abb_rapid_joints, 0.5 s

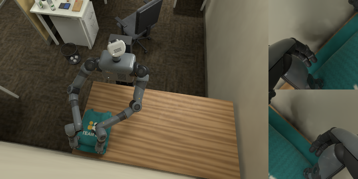R joints 41 39 -32 80 42 -72 23, 689 -243 107, -15 -2 -99, 98 13 -15, 39, tips 17 19 123, 26 75 125, 6 75 124, -15 75 121. L joints 60 10 -52 61 33 -71 46, 689 -47 103, -14 2 -99, -98 16 14, 40, tips 17 -19 123, 26 -75 124, 6 -75 124, -15 -75 121. Torso joints 630. Base. Camera 763 263 1557, -41 -7 -91, -16 99 0
T_ROB_R: MoveAbsJ [41.0,38.7,-32.2,80.4,42.4,-72.2,23.2], vmax, fine, tool0;
T_ROB_R: g_MoveTo 39.3;
T_ROB_R: Set_thumb [16.7,19.0,123.4];
T_ROB_R: Set_index [26.0,74.6,125.1];
T_ROB_R: Set_middle [5.6,75.0,124.4];
T_ROB_R: Set_ring [-15.1,75.0,121.1];
T_ROB_L: MoveAbsJ [60.2,10.3,-52.2,60.8,33.2,-71.0,45.7], vmax, fine, tool0;
T_ROB_L: g_MoveTo 39.7;
T_ROB_L: Set_thumb [17.1,-18.6,123.2];
T_ROB_L: Set_index [26.1,-74.8,124.4];
T_ROB_L: Set_middle [5.6,-74.9,124.5];
T_ROB_L: Set_ring [-15.0,-74.6,121.3];
Set_torso [630.2];
Set_base [0.0,0.0,0.0];

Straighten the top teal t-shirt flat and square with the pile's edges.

T_ROB_R: MoveAbsJ [40.7,37.4,-33.1,77.6,41.5,-69.5,22.6], vmax, fine, tool0;
T_ROB_R: g_MoveTo 39.8;
T_ROB_R: Set_thumb [16.8,18.4,123.4];
T_ROB_R: Set_index [25.8,74.7,125.0];
T_ROB_R: Set_ring [-14.8,75.1,121.0];
T_ROB_L: MoveAbsJ [60.1,8.7,-53.1,56.6,32.8,-67.7,45.1], vmax, fine, tool0;
T_ROB_L: g_MoveTo 39.9;
T_ROB_L: Set_thumb [17.1,-18.4,123.2];
T_ROB_L: Set_index [25.8,-74.9,124.3];
T_ROB_L: Set_middle [5.6,-75.0,124.4];
T_ROB_L: Set_ring [-14.8,-74.6,121.3];
Set_base [-0.1,0.0,0.0];
